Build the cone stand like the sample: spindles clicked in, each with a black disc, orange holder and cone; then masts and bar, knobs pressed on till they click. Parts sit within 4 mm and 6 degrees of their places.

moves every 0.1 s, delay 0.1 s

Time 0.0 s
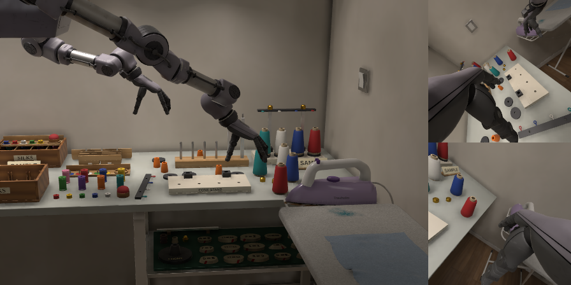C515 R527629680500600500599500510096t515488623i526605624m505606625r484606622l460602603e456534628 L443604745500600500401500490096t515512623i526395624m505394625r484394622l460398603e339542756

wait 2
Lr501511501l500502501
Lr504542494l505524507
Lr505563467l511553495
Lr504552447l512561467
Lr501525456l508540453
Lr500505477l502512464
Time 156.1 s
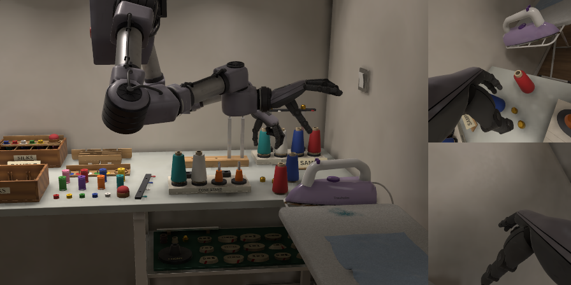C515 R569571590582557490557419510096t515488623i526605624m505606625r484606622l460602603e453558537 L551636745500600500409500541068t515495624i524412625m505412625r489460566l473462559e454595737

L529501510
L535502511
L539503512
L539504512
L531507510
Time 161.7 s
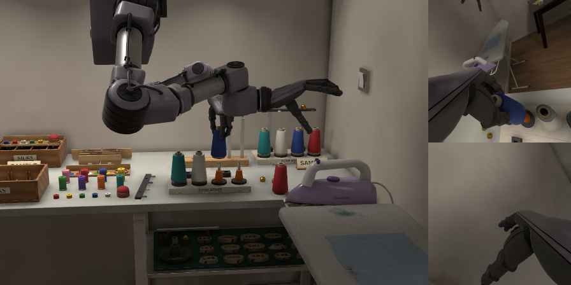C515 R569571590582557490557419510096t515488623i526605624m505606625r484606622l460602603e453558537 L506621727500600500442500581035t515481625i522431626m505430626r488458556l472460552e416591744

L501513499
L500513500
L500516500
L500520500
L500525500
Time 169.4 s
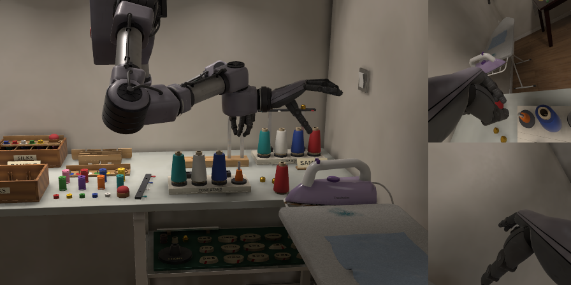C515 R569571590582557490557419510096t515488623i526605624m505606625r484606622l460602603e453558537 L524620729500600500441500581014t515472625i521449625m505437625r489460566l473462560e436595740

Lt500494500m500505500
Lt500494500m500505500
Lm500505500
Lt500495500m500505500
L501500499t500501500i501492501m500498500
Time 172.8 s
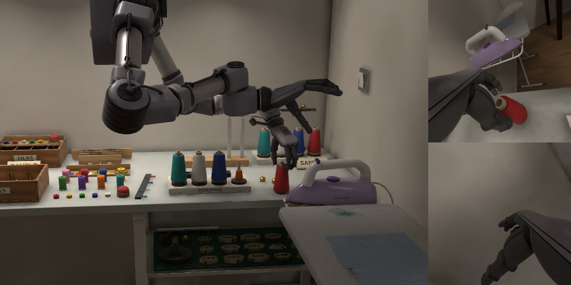C515 R569571590582557490557419510096t515488623i526605624m505606625r484606622l460602603e453558537 L563650721500600500442500581057t515490625i524418626m505418625r489460566l473462560e475589723

L500510501t500496500i500505500m500505500
L500506500t500496500i500505500m500505500
L500503500t500496500i500505500m500505500
Lt500496500i500505500m500505500
Lt500496500i499505500m500505500
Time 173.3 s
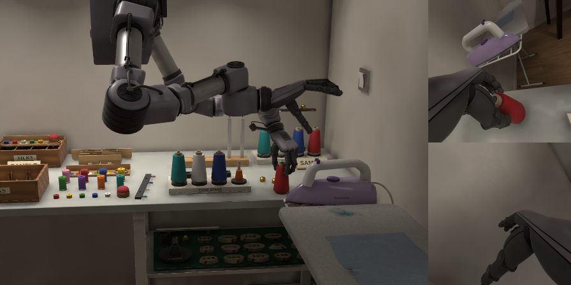C515 R569571590582557490557419510096t515488623i526605624m505606625r484606622l460602603e453558537 L563653721500600500442500581045t515485625i523424626m505425625r489460566l473462560e476589724

Lt500496500i499506500m500505500
Lt500495500i499505500m500505500
Lt500500499i500503500m500500499
Lt501493499i500503499m500503499r500500499l500500499
Lt501486498i500506499m500506498r500500497l500500497
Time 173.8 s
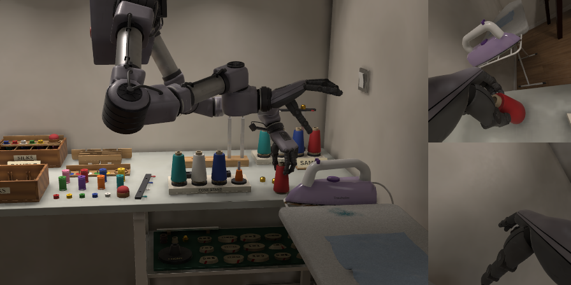C515 R569571590582557490557419510096t515488623i526605624m505606625r484606622l460602603e453558537 L563653721500600500442500581039t515483624i523430626m505429625r489460566l473462560e475589724

Lt501480497i499508498m500509498
L500499500r500500497
L500495500t501481496i499510498m500510497r500500497l500500498
L500490500l500500498
L499482500r500500497l500500498
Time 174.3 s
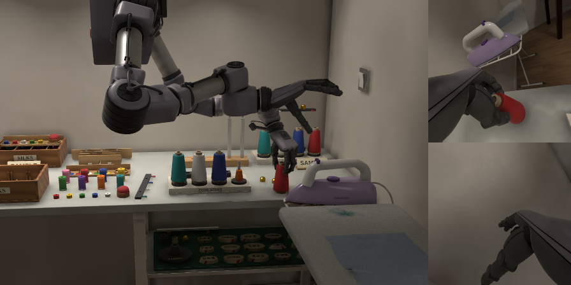C515 R569571590582557490557419510096t515488623i526605624m505606625r484606622l460602603e453558537 L563651721500600500442500581036t514481625i523430626m505429626r489460562l473462556e475589724

L496474501r500500497l500500498
L491465502
L485459503r500499497l500499498
L476459505499500500500
L467462506
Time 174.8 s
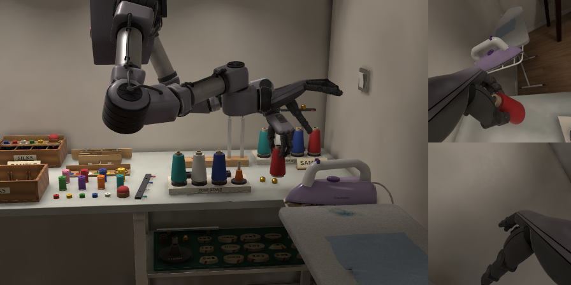C515 R570571589582557490557419510096t515488623i526605624m505606625r484606622l460602603e453558537 L556632723501600500442500581036t514481625i523430626m505429626r488459557l473462553e467593725

L460470508t502482496r500499499l500499498
L454476509
L453482509
L456486508
L461491507
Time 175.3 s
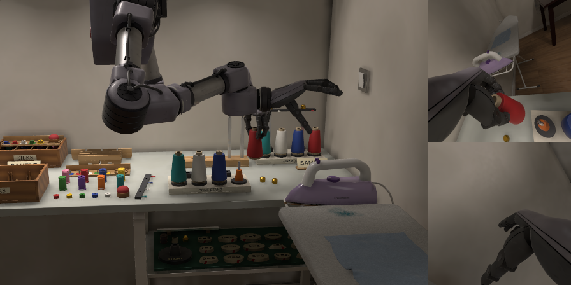C515 R570571590582557490558419510096t515488623i526605624m505606625r484606622l460602603e453558537 L536620727501600500442501581036t515481624i523430626m505429625r488458556l472461551e451596731

L470497506
L483503504
L492507502
L498505500
hold
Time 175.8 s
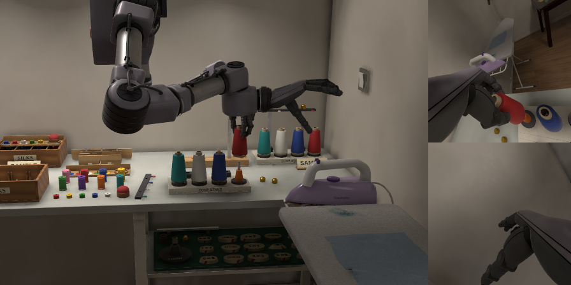C515 R569571589582557490557419510096t515488623i526605624m505606625r484606622l460602603e453558537 L524621729500600499442501581036t515481624i523430626m505429625r488458556l472461551e436595740

hold
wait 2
L500505500
L499510500
L499513500
L500514500
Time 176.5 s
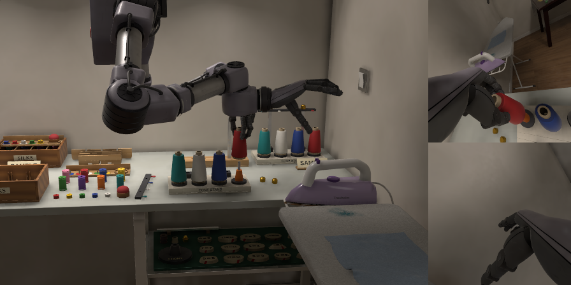C515 R569571590582557490557419510096t515488623i526605624m505606625r484606622l460602603e453558537 L524623729500600499442500581036t515481624i523430626m505429625r488458556l472461551e435595739

L500516500
L500519499
L500525500
L500529500
L500527500
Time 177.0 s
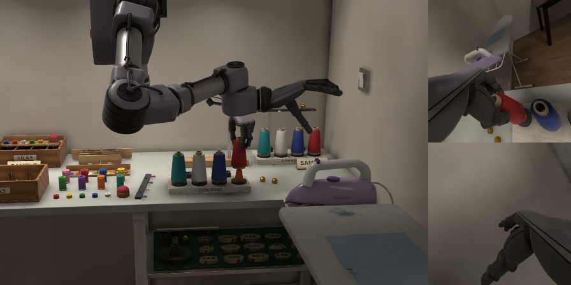C515 R569571590582557490557419510096t515488623i526605624m505606625r484606622l460602603e453558537 L524635729500600499442500581036t515481624i523430626m505429625r488458556l472461551e434596736

L500521500
L500515500
L500509500
L500504500
L500501500
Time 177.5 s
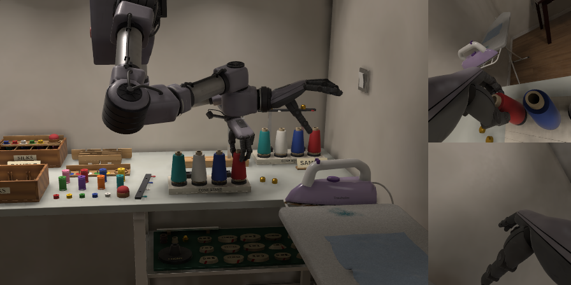C515 R569571590582557490557419510096t515488623i526605624m505606625r484606622l460602603e453558537 L524643729500600499442501581036t515481624i523430626m505429625r488458556l472461551e434596734

hold
hold
Lt503481496r500499499l500499499
hold
hold
Lt501490499i500505499m500505499
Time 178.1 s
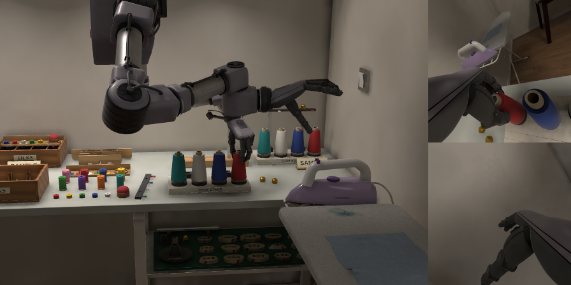C515 R569571590582557490557419510096t515488623i526605624m505606625r484606622l460602603e453558537 L524644729500600500442501581036t516481625i523430626m505430625r488457556l472460550e434596734

L500499500t499500500i500501500m500499500r500501501l500501501
Lt499500500i500499500
L500497501t499500500m500499500
L500490502t500500499i500499500m500499500
L500482504t500501500i500499500m500499500
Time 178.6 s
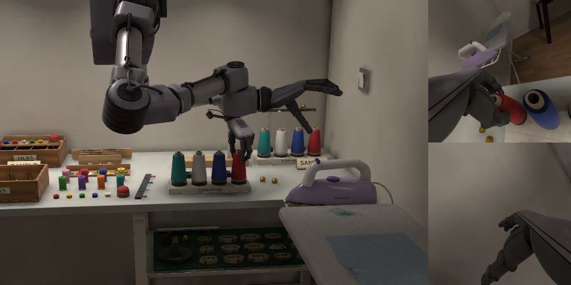C515 R569571589582557490557419510096t515488623i526605624m505606625r484606622l460602603e453558537 L524643729500600499442501581040t515483625i523429626m505428626r488458556l472461551e434596734

L501474509t500505500i500495500m500495500
L502469517499501500500t500507500i501490500m500492500r500501504l500501504
L503467530499503500500t500505500r500502506l500502505
L504469540499503499500t500501500r500502506l500502505
L504472548498503499500i500499500r500501506l500501504
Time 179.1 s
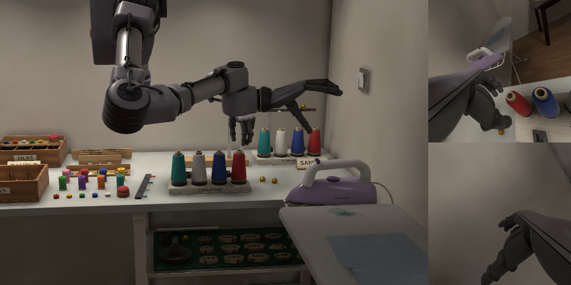C515 R569571589582557490557419510096t515488623i526605624m505606625r484606622l460602603e453558537 L525628739501600499444501583054t515488625i524419626m505420626r489460561l473462555e435593749

L504478550497504499500l500500503
L505483553498504499500
L505486554498504499500
L505489554498504499500l500500501
L505491554498504499500
